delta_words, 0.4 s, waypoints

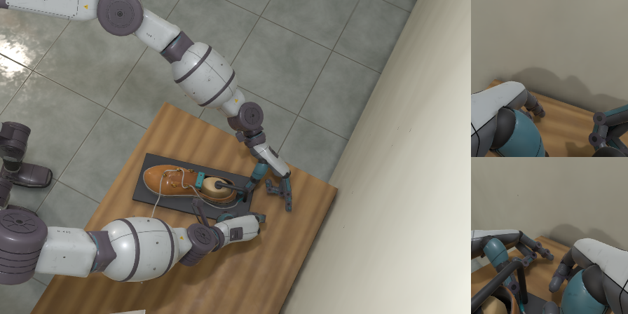R 97 1563 400, 6 86 50, 100 -3 -6, 7, tips 24 39 133, 27 78 135, 9 54 93. L 168 1587 449, -20 57 -79, -97 -1 24, 87, tips 16 16 149, 21 -129 153, 9 -54 93. Base. Camera 1613, 5 94 34, 100 -5 0

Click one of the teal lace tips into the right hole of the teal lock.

R near 1 open 1t500500500i500500499m500500500 L left 3 down 2 near 6 tipaway 0 open 4t509504499i500501500m500500500 B500500500
